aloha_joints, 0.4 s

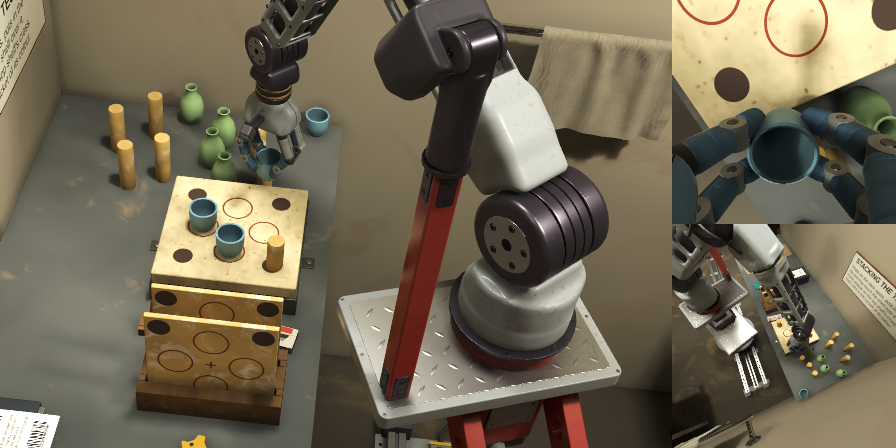R joints -23 48 104 -1 28 -23, 739 216 878, 1 0 -100, 68 73 0, 23, tips 19 -20 147, 18 19 146, -18 19 146, -18 -20 146. Torso joints 511. Base. Camera -536 567 2054, 66 -26 -70, -27 -96 9
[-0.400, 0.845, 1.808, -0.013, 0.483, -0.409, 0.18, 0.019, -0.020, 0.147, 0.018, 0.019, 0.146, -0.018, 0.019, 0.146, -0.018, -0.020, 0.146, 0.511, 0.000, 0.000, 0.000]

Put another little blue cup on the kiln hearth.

[-0.538, 0.833, 1.862, -0.010, 0.442, -0.501, 0.06, 0.019, -0.010, 0.143, 0.018, 0.007, 0.142, -0.018, 0.007, 0.142, -0.018, -0.009, 0.143, 0.511, 0.000, 0.000, 0.000]
